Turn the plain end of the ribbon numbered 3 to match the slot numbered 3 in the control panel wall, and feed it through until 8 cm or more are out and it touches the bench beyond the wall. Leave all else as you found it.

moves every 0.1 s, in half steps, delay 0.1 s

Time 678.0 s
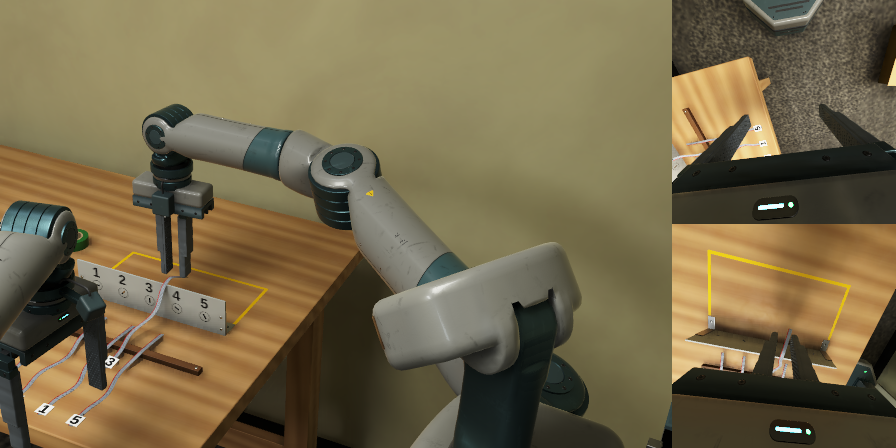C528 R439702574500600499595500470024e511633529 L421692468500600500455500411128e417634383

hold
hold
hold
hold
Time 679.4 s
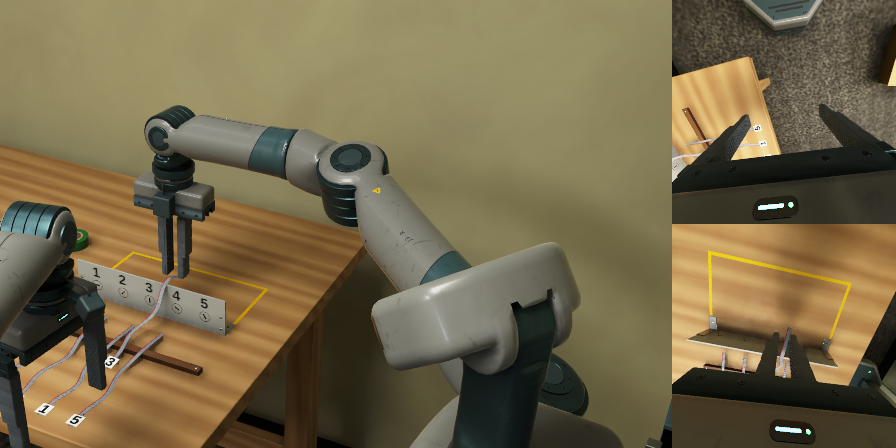C528 R439702574495600501594505467019e518632532 L421692468500600500455500411128e417634383

R506498487504520532500
R504498488505522538500e604498536
R500500486506522541500
R500498486506524541500
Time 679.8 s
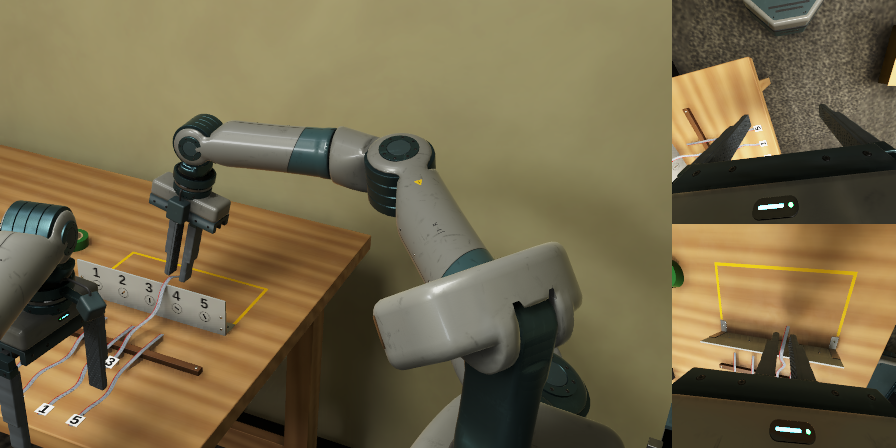C528 R439702573477597507587524456019e535631538 L421692468500600500455500411128e417634383

R499500487505524542500
R496500488505524542500
R495502489506522541500
R495500489504522539500
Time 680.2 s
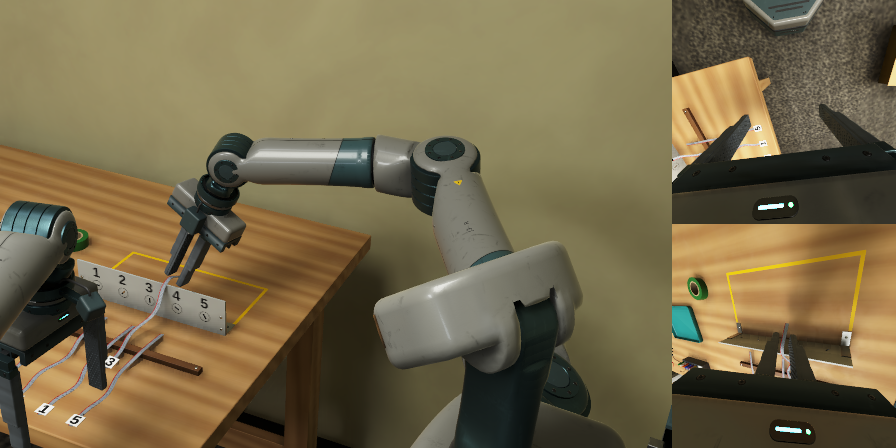C528 R439703571457589515572544447019e551633542 L421692468500600500455500411128e416634383

R495500489505520538500
R497498491505518535500e550518505
R496498492504516529500
R497498493502512521500
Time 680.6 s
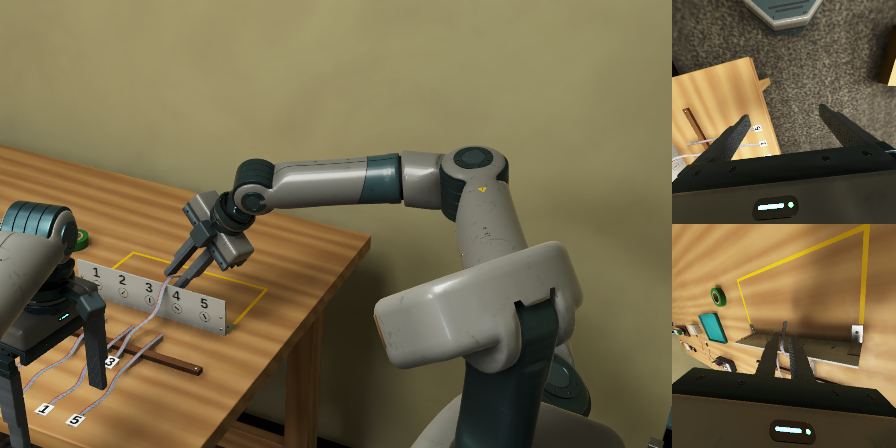C528 R438703571442578523556558441019e561637543 L421692468500600500455500411128e416634383

R497498493
hold
R501498496501502503500
hold
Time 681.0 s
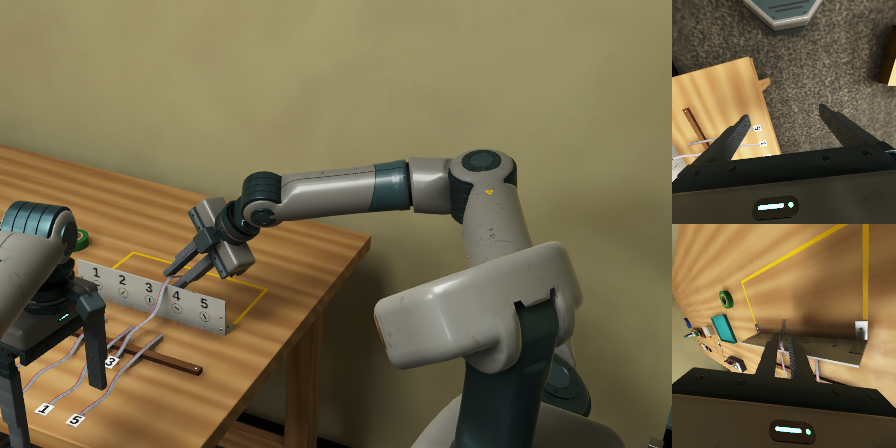C528 R438703570439575525551561440019e562638543 L421692468500600500455500411128e416634383

R501496498
R501496498
R501496498500498500481
hold
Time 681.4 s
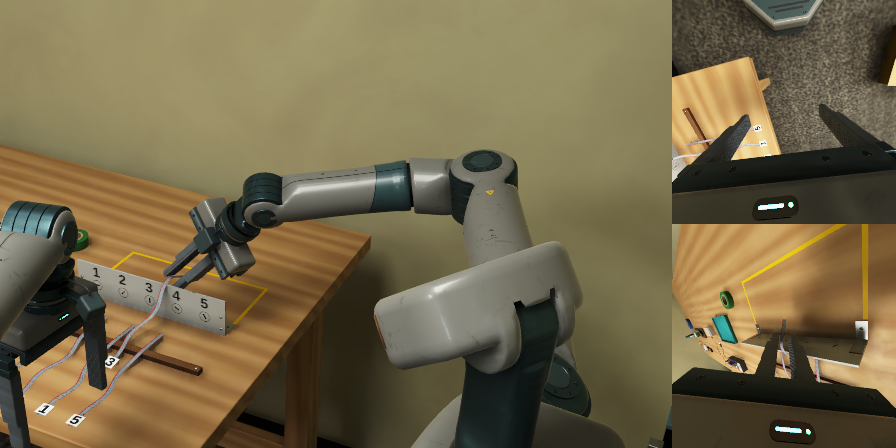C528 R438703570439575525550562439019e563638543 L421692468500600500455500411128e417634383

hold
hold
hold
hold
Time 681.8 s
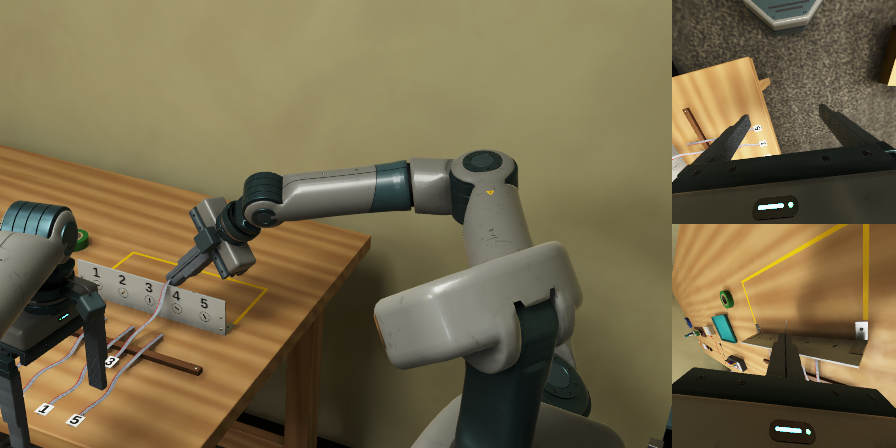C528 R438703570439575525551562440000e563638543 L421692468500600500455500411128e417634383

hold
R499490494502500494500
R498482492502498487500
R496470488504494476500
